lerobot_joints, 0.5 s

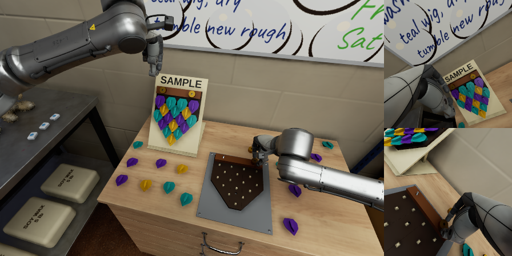R joints 41 57 -64 121 27 -65 67, 596 -198 48, -1 1 -100, 98 21 -1, 9, tips 16 33 134, 17 68 134, 7 48 68, -11 46 60. L joints 74 55 -48 119 61 -97 71, 654 161 362, 0 0 -100, -100 0 0, 5, tips 17 -35 122, 19 -66 124, 7 -47 80, -11 -44 71. Torso joints 731. Base. Camera 137 7 634, 72 7 -69, 9 -100 0
{"right_j1.pos": 40.8, "right_j2.pos": 56.9, "right_j3.pos": -64.3, "right_j4.pos": 120.7, "right_j5.pos": 26.9, "right_j6.pos": -65.5, "right_j7.pos": 66.7, "right_grip.pos": 9, "right_thumb_x.pos": 15.7, "right_thumb_y.pos": 32.9, "right_thumb_z.pos": 133.9, "right_index_x.pos": 16.6, "right_index_y.pos": 68.5, "right_index_z.pos": 134.5, "right_middle_x.pos": 7.1, "right_middle_y.pos": 47.8, "right_middle_z.pos": 68.1, "right_ring_x.pos": -10.9, "right_ring_y.pos": 46.1, "right_ring_z.pos": 60.2, "left_j1.pos": 73.7, "left_j2.pos": 54.8, "left_j3.pos": -48.3, "left_j4.pos": 118.7, "left_j5.pos": 60.7, "left_j6.pos": -97.0, "left_j7.pos": 71.2, "left_grip.pos": 5, "left_thumb_x.pos": 17.2, "left_thumb_y.pos": -35.3, "left_thumb_z.pos": 122.3, "left_index_x.pos": 18.7, "left_index_y.pos": -65.8, "left_index_z.pos": 124.1, "left_middle_x.pos": 6.9, "left_middle_y.pos": -46.8, "left_middle_z.pos": 80.5, "left_ring_x.pos": -10.7, "left_ring_y.pos": -43.5, "left_ring_z.pos": 71.1, "t1.pos": 731.3, "forward.pos": 0.0, "left.pos": 0.0, "turn_left.pos": 0.0}

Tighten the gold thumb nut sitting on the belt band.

{"right_j1.pos": 40.9, "right_j2.pos": 56.8, "right_j3.pos": -64.3, "right_j4.pos": 120.6, "right_j5.pos": 26.7, "right_j6.pos": -65.7, "right_j7.pos": 66.8, "right_grip.pos": 0, "right_thumb_x.pos": 16.7, "right_thumb_y.pos": 45.1, "right_thumb_z.pos": 130.8, "right_index_x.pos": 17.2, "right_index_y.pos": 63.6, "right_index_z.pos": 133.3, "right_middle_x.pos": 7.0, "right_middle_y.pos": 47.7, "right_middle_z.pos": 68.2, "right_ring_x.pos": -10.9, "right_ring_y.pos": 45.4, "right_ring_z.pos": 60.6, "left_j1.pos": 73.7, "left_j2.pos": 54.8, "left_j3.pos": -48.3, "left_j4.pos": 118.7, "left_j5.pos": 60.7, "left_j6.pos": -97.0, "left_j7.pos": 71.2, "left_grip.pos": 4, "left_thumb_x.pos": 16.9, "left_thumb_y.pos": -34.9, "left_thumb_z.pos": 122.3, "left_index_x.pos": 18.6, "left_index_y.pos": -65.8, "left_index_z.pos": 124.1, "left_middle_x.pos": 6.8, "left_middle_y.pos": -46.8, "left_middle_z.pos": 80.6, "left_ring_x.pos": -10.6, "left_ring_y.pos": -43.5, "left_ring_z.pos": 70.9, "t1.pos": 731.2, "forward.pos": 0.0, "left.pos": 0.0, "turn_left.pos": 0.0}
